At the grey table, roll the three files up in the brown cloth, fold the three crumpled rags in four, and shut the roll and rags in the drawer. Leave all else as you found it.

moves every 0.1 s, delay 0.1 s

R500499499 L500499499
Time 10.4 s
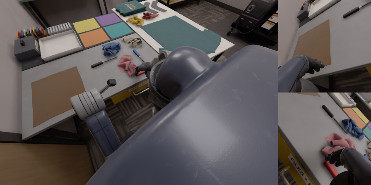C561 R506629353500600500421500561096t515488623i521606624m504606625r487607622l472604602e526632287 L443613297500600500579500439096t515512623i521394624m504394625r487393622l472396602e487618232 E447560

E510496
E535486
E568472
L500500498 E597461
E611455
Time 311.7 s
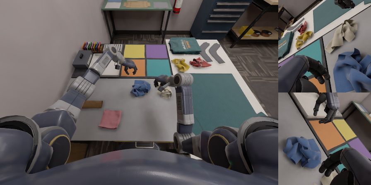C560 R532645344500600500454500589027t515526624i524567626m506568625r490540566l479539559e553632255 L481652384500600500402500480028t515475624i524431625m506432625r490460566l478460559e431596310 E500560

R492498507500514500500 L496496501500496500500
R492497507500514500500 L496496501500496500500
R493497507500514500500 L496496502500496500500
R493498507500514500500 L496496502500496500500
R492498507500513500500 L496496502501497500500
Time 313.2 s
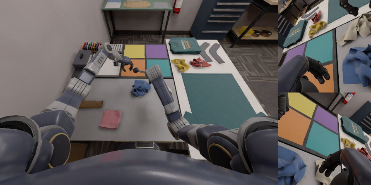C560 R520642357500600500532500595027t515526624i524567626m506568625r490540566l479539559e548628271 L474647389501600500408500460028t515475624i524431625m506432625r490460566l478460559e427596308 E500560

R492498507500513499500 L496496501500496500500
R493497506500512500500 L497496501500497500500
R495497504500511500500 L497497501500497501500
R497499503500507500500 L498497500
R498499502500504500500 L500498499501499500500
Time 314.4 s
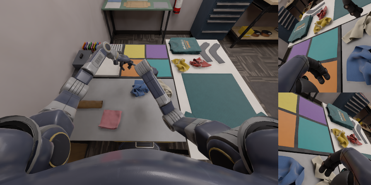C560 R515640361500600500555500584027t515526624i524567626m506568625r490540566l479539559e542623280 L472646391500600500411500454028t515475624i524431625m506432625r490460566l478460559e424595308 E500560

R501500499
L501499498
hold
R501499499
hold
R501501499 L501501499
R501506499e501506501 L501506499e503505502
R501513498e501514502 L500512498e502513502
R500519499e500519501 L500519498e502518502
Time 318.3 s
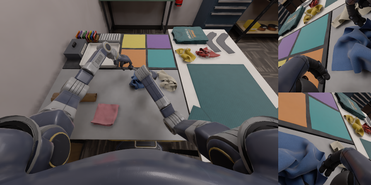C560 R515650361500600500555500583027t515526624i524567626m506568625r490540566l479539559e543625277 L473646391500600500411500454028t515475624i524431625m506432625r490460566l478460559e424595308 E500560

R501502499
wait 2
R500499499t500501500i500499500
Rt500505500i500494500m500495500
hold
Rt500505500i500494500m500495500
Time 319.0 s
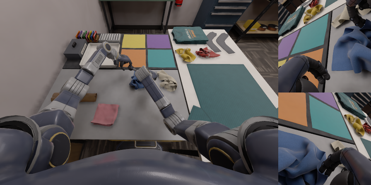C560 R516651361500600500555500583024t515528625i524566626m506567625r490540566l479539559e543625277 L473646391500600500411500454028t515475624i524431625m506432625r490460566l478460559e424595308 E500560

Rt500505500i500494500m500495500
Rt500505500i500494500m500495500
Rt500505500i500494500m500495500
Rt500505500i500494500m500495500
Rt500505500i500493499m500495500
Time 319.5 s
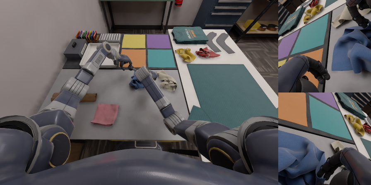C560 R515651361500600500555500583006t515536625i524556626m506558625r490540566l479539559e543625277 L473646391500600500411500454028t515475624i524431625m506432625r490460566l478460559e424595308 E500560

Rt500505500i500493499m500495500
Rt500506500i500495499m500495500
Rt500508500m500494500
Rt500508499m500494499
Rt500510497i497494498m499495498
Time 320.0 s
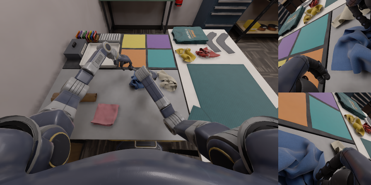C560 R515651361500600500555500583000t515539626i525550626m507553627r490540566l479539559e543625277 L473646391500600500411500454028t515475624i524431625m506432625r490460566l478460559e424595308 E500560

Rt501521493i496490496m499489494r500500498l500501498
Rt502529488i495487494m498485492r500500497l501500497
Rt503531488i495486494m498485492r500500497l501500497
Rr500500497l501500497
Ri494488495r500500497
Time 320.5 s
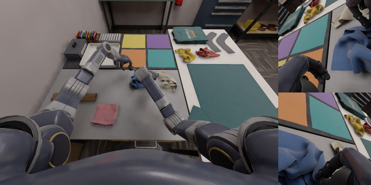C560 R515651361500600500555500583000t516540626i526548625m508552627r490540563l479539557e543625277 L473646391500600500411500454028t515475624i524431625m506432625r490460566l478460559e424595308 E500560

Rr500500497l500500498
Rr500500497l500500498
Rl500500498
Rr500501498l500501498
hold
Rr499501499l500501499
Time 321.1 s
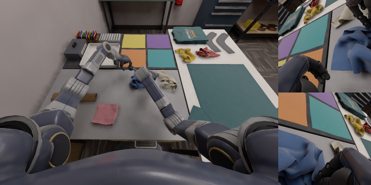C560 R515651361500600500555500583000t515541626i526547625m506552627r491540558l479540552e543625277 L473646391500600500411500454028t515475624i524431625m506432625r490460566l478460559e424595308 E500560

Rr499501499l500501499
hold
Rr500501499l500501499
Rr500502499
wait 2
R501499499500498500500 L502499499
R502498499500496500500 L504500499
R504497500500494500500 L507500499
R506497500500492500500 L510500499
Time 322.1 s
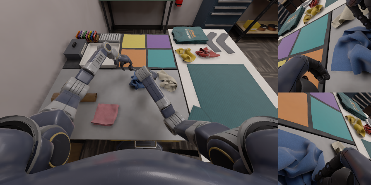C560 R516650361500600500553500585000t515541626i526547625m506552627r490543556l478542551e544625276 L473646391500600500411500454028t515475624i524431625m506432625r490460566l478460559e425595308 E500560

R507496500500489500500 L513501499
R507495500500487500500 L514501500
R507495500500487500500 L514501500
R508496500501487500500 L515501500500500500500
R508496500501487501500 L514501499
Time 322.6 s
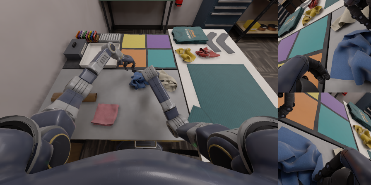C560 R519648362500600500534500594000t515541626i526547625m506552627r490543556l478542551e547627274 L480647391500600500411500454028t515475624i524431625m506432625r490460566l478460559e429595310 E500560

R507495500500487501500 L514502499
R507495501500487500500 L513503499
R507496501500487500500 L512504499
R507497501500487500500 L511506498
R506497501500487500500 L511507497
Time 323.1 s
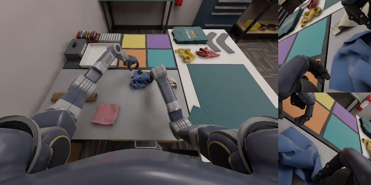C560 R523646363500600500509500600000t515541626i526547625m506552627r490543556l478542551e550628271 L487649392500600500411500454028t515475624i524431625m506432625r490460566l478460559e433594311 E500560

R506497501500488500500 L509507498500500501500
R505497501501490500500 L507505498
R503498501500493500500 L505503498500500500500
R502499500500496500500 L503502498
hold
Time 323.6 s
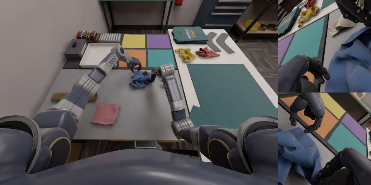C560 R525645364500600500488500599000t515542626i526547625m506552627r490543556l478542551e552628271 L492652391499600499411499454028t515475624i524431625m506432625r490460566l478460559e437595311 E500560

L500499499
L500499499
hold
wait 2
L501503499
L502508499
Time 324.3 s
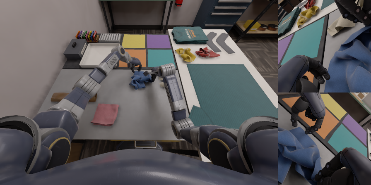C560 R526645364500600500487500599000t515542626i526547625m506552627r490543556l478542551e552628271 L492653391499600499411499454028t515475624i524431625m506432625r490460566l478460559e438595311 E500560

L502509499
L502508499
L501505499
hold
L500499498
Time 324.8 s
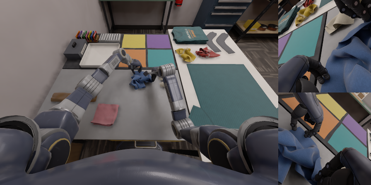C560 R526645364500600500487500599000t515542626i526547625m506552627r490543556l478542551e552628271 L493657391499600499411499454028t515475624i524431625m506432625r490460566l478460559e440595311 E500560

hold
hold
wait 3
L499500499
L499501499
L500501498
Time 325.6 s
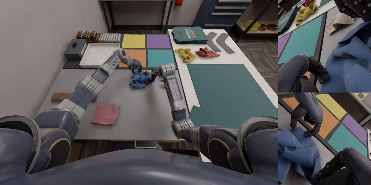C560 R526645364500600500487500599000t515542626i526547625m506552627r490543556l478542551e552628271 L493657391499600499411499454028t515475624i524431625m506432625r490460566l478460559e440595311 E500560

L500501498
hold
L500502498
Li499500501
Lm500499501
Lt500497500m500501500
Lt501492499i500502499m500503499r500500497l501500498
Lt501493499
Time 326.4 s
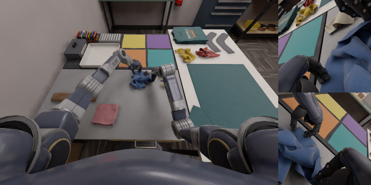C560 R526645364500600500487500599000t515542626i526547625m506552627r490543556l478542551e552628271 L493658392500600500411500454027t515474624i523432625m506432625r490460566l478460559e441595312 E500560

Lt500497500i500501500m500502500r500500497l501500497
Lt500501500r500500497
Lr500499498l500500499
Lr500499500
Ll500500501
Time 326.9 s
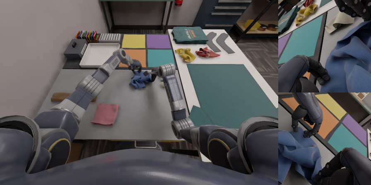C560 R526645364500600500487500599000t515542626i526547625m506552627r490543556l478542551e552628271 L493658392500600500411500454020t516470623i523434625m506435625r490460562l479460556e441595311 E500560

Lt500494499i500503499m500503499
L499502498t501487497i499506499m500506498r500499499l500499499
Lt501484495i499508498m500508497r500500497l500500498
L499502498t501487496i499507499m500506498l500499498
Li500505499m500504499r500500497l500499498
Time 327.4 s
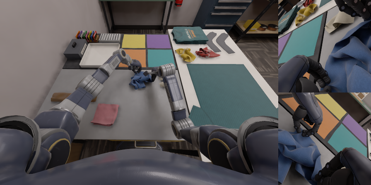C560 R526645364500600500487500599000t515542626i526547625m506552627r490543556l478542551e552628271 L493658392500600500411500454000t516456620i522441623m506442622r490459560l479460555e441595311 E500560

L500502498i500504499m500503500r500499497l501499498
Lt501495499i500505499m500503500l500499498
Lt501494498m500503500r499499498l500499498
L499503497i499505499m499503499
Lt501493497i499506498m499504499r499499499
hold
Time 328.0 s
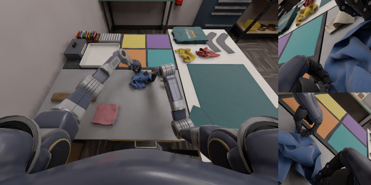C560 R526645364500600500487500599000t515542626i526547625m506552627r490543556l478542551e552628271 L493658392500600500411500454000t516454620i523443624m506447622r490458556l478458551e441595312 E500560

hold
Lt501492497
hold
Li499506498
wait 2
Li499506499m500503499
hold
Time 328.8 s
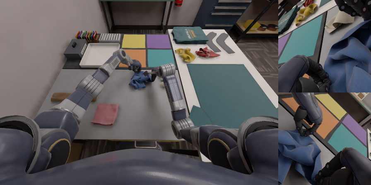C560 R526645364500600500487500599000t515542626i526547625m506552627r490543556l478542551e552628271 L493658392500600500411500454000t516452620i523445623m505448622r489457556l478458551e441595312 E500560

hold
Lt501493498
Li499505498
L500499499500500500500t501492497m500504499
L499498498i499506498
L499496497t501491496
L499493496m500504498
L499491497
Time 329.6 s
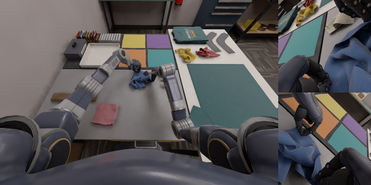C560 R526645364500600500487500599000t515542626i526547625m506552627r490543556l478542551e552628271 L493657391500600500411500454000t516452621i523445624m505448623r489457556l478458551e440595311 E500560

L500491497t499508504i501499501m501498502r501502507l501503506
L500494498t499506504i501501501m501501502r501502510l501503508
Lt499504503i500502501
Lt499500501i500504500
Lt500498499i500501499
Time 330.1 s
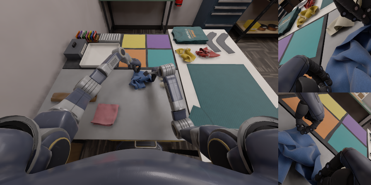C560 R526645364500600500487500599000t515542626i526547625m506552627r490543556l478542551e552628271 L493654391500600500411500454000t515458624i524446626m506448625r491459566l479461559e438596311 E500560

L500499498500499500500t500500499i500498500m500499500
L499499498500498500500t500509500i501491500m500491500
L499498499500495500500t499518501i500485501m500483501
L499497499500492500500t499519501i500485500m500483500
L499497499500489500500t500512500
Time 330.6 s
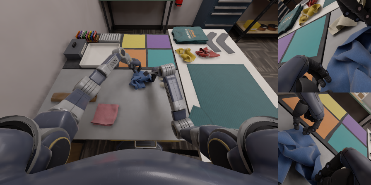C560 R526645364500600500487500599000t515542626i526547625m506552627r490543556l478542551e552628271 L493654391500600500414500449019t515470625i524435626m506436626r490459566l479461559e437596310 E500560

L498497499501487500500
L498496498501487500500
L498496498500487500500
L498497499500487500500
L498497499500487500500
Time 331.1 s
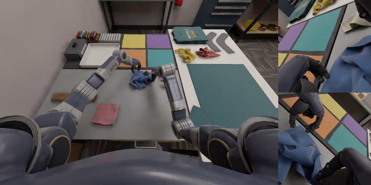C560 R526645364500600500487500599000t515542626i526547625m506552627r490543556l478542551e552628271 L492652391500600500429500429034t515478624i524429625m506429625r490459566l479461559e433600307 E500560

L498497499500486500500
L498498499500486500500
L498500499500487500500
L498501499500487500500
L499502499500487500500e500501499
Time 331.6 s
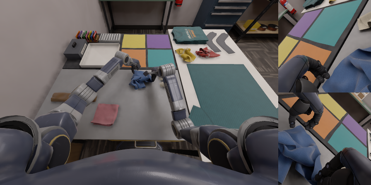C560 R526645364500600500487500599000t515542626i526547625m506552627r490543556l478542551e552628271 L490652391500600500450500413034t515478624i524429625m506429625r490459566l479461559e431603305 E500560

L499502498501487500500
L498501499501486500500
L498501498500486500500
L499502498500488500500
L499502499500489500500
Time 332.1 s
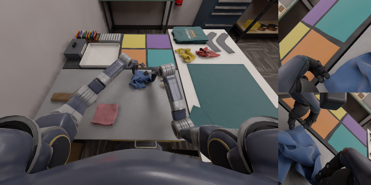C560 R526645364500600500487500599000t515542626i526547625m506552627r490543556l478542551e552628271 L489653391500600501474501403034t515478624i524429625m506429625r490459566l479461559e432604304 E500560

L499501499500492500500
L499500499500495501500
L500500499500497501500
L500499499500499500500
hold
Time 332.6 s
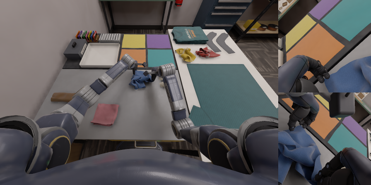C560 R526645364500600500487500599000t515542626i526547625m506552627r490543556l478542551e552628271 L489654391500600501485501401034t515478624i524429625m506429625r490459566l479461559e434605304 E500560

hold
hold
hold
L500503500
L501505501
L501506501
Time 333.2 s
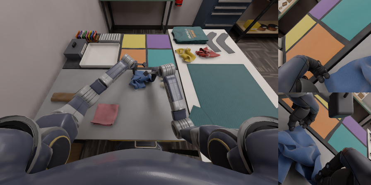C560 R526645364500600500487500599000t515542626i526547625m506552627r490543556l478542551e552628271 L489655391500600500485500401034t515478624i524429625m506429625r490459566l479461559e434605304 E500560

L501505501
L501503500
hold
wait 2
L500500499
L500502499
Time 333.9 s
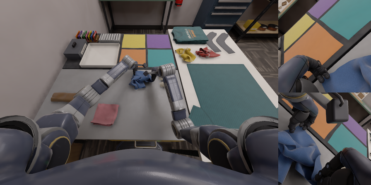C560 R526645364500600500487500599000t515542626i526547625m506552627r490543556l478542551e552628271 L490657392500600500485500401034t515478624i524429625m506429625r490459566l479461559e435605304 E500560

L500504498
L500504498
L499505499
Lm500499500
hold
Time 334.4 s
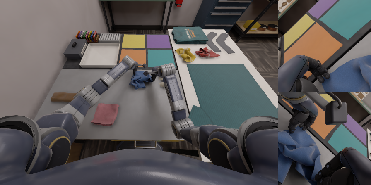C560 R526645364500600500487500599000t515542626i526547625m506552627r490543556l478542551e552628272 L490657392500600501485501401034t515478624i524429625m506429625r490459566l479461559e436605304 E500560

L499504498i499500500
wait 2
Lt501496500i500504500m500504500
Lt500495500m500505500
Li500504500m500505500
Lt500495500i500504500m500505500
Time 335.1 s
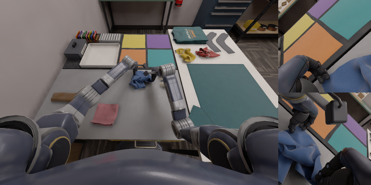C560 R526645364500600500487500599000t515542626i526547625m506552627r490543556l478542551e552628272 L490657392500600501485501401030t515476624i523431625m506432625r490459566l479461559e436605304 E500560

Li500504500m500505500
Lt501496500i500505500m500505500
Lt501495500i500505500m500505500
Li500505500m500505500
Lt500495500i500505500m500505500
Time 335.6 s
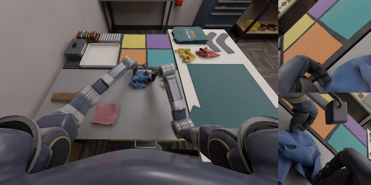C560 R526645364500600500487500599000t515542626i526547625m506552627r490543556l478542551e552628272 L490657392500600501485501401018t515472624i523437626m506439625r490459566l479461559e436605304 E500560

Lt500495500i500505500m500505500
Lt500495500i500505500m500505500
Lt500495500i500506500m500505500
L499504498t500495500i500506500m500505500
Lt500495500i500506500m500505500
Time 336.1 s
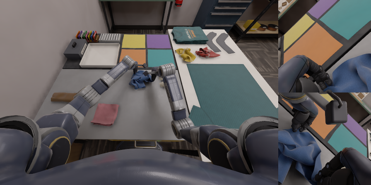C560 R526645364500600500487500599000t515542626i526547625m506552627r490543556l478542551e552628272 L490657392500600501485501401004t515465625i524446626m506447625r490459566l479461559e436605304 E500560

L499504498t501494500i500506499m500505500
Lt501496499i500503499m500502499
Lt502486495i498508497m499507496r500500499l500500499
Lt503477491i496511495m498511494r500500497l500500497
Lt503472489i495514494m498513493
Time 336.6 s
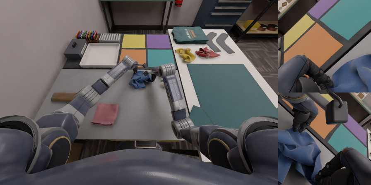C560 R526645364500600500487500599000t515542626i526547625m506552627r490543556l478542551e552628272 L490657392500600501485501401000t514464625i525450626m507450626r490459566l479461559e436605304 E500560

Lr499500497l501499497
Lt504475490r499500497
Lr500500497l501499498
Lr500500497l500500498
Ll500500498
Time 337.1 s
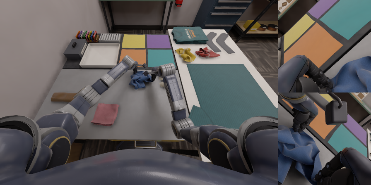C560 R526645364500600500487500599000t515542626i526547625m506552627r490543556l478542551e552628272 L490657392500600501485501401000t514461625i523453625m506452625r490459561l479460555e436605304 E500560

Lr500499497l500500498
L499505498l500499498
Lr500499498
L499504498r500499499l500499499
hold
Lr499499499
hold
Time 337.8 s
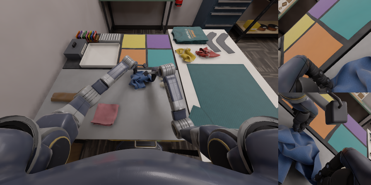C560 R526645364500600500487500599000t515542626i526547625m506552627r490543556l478542551e552628272 L490657392500600501485501401000t514461625i523453625m506452625r490458556l478458551e436605304 E500560

L499505498
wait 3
L499504498
R500499500 L499502498
R500498499 L499500498
R500497499 L499497498
R500497499 L499494497
R500496499 L499492497
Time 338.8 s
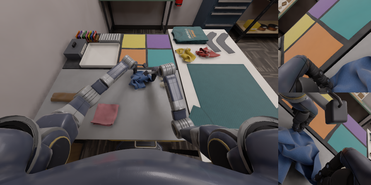C560 R526644364500600500487500599000t515542626i526547625m506552627r490543556l478542551e552628272 L490656391500600500485500401000t515459624i522455624m506451626r489458556l478458551e435605304 E500560

R499496499 L499491498
R499496499 L500490498
R500496499 L499490498
R501495499 L498489497
R501494500500499500500 L498488495
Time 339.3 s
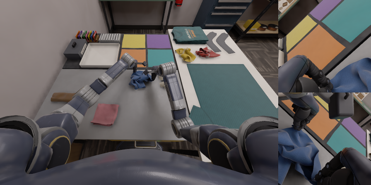C560 R526642364500600500487500599000t515542626i526547625m506552627r490543556l478542551e552628272 L489652391500600501485501401000t514459624i522455624m506452626r489458556l478458551e434605304 E500560

R500493501 L497487493499501500500
R501492501 L496486491
R501490501 L495486491500502501500
R501490501500499500500 L496486490
R501491501 L496486490500501500500
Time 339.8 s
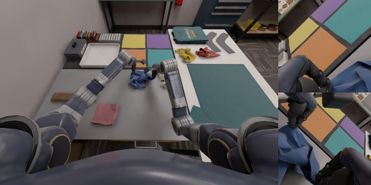C560 R526638365500600500486500599000t515542626i526547625m506552627r490543556l478542551e552626275 L487644387500600500483500401000t514459624i522455624m506452626r489458556l478458551e431605303 E500560

R501491501500499500500 L496486491500502500500
R501490501 L495486491e491497499
R501490502 L495485490500502500500
R501491502500499500500 L496485490
R501492501 L496487491499501500500
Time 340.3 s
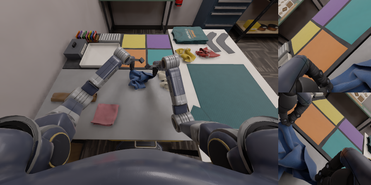C560 R527633366500600500485500599000t515542626i526547625m506552627r490543556l478542551e553625278 L485637382500600501480500402000t514459624i522455624m506452626r489458556l478458551e426605301 E500560

R501493500 L497489493499501500500
R500494500 L498492495500501500500
R500496500 L499495496
hold
hold
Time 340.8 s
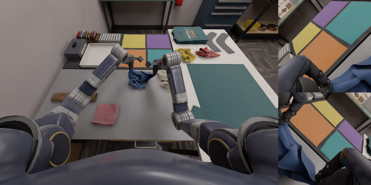C560 R527631367500600500484500599000t515542626i526547625m506552627r490543556l478542551e553624281 L483632379500600500479500402000t514459624i522455624m506452626r489458556l478458551e424605301 E500560

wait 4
R500499499 L499499499
R500495499e500496501 L499495499e499495501
R500489499e500489501 L500489499e500489501
R500482499e501483501 L500482499e501483501
R500477499e500479502 L500477499e501479501
